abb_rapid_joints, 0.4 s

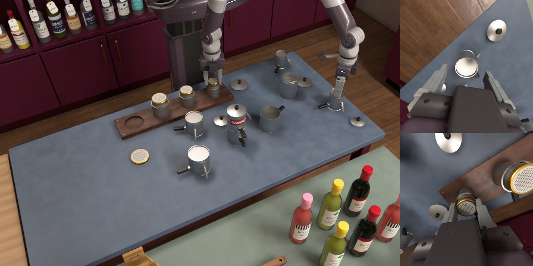R joints -23 48 30 116 0 -14 43, 293 -92 915, 1 0 -100, -34 -94 -1, 45. L joints 15 77 10 47 0 46 25, 579 324 924, 1 0 -100, 65 -76 1, 87. Torso joints 878. Base. Camera 1462 -651 1972, -64 26 -73, 43 90 -5
T_ROB_R: MoveAbsJ [-22.5,47.5,30.0,116.0,-0.4,-14.1,43.0], vmax, fine, tool0;
T_ROB_R: g_MoveTo 45.1;
T_ROB_L: MoveAbsJ [14.7,77.0,10.2,46.8,0.4,45.6,25.5], vmax, fine, tool0;
T_ROB_L: g_MoveTo 87.3;
Set_torso [877.6];
Set_base [0.0,0.0,0.0];

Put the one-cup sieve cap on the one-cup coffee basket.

T_ROB_R: MoveAbsJ [-22.4,47.6,30.0,116.0,-0.4,-14.0,42.9], vmax, fine, tool0;
T_ROB_R: g_MoveTo 57.1;
Set_base [0.1,0.0,0.0];
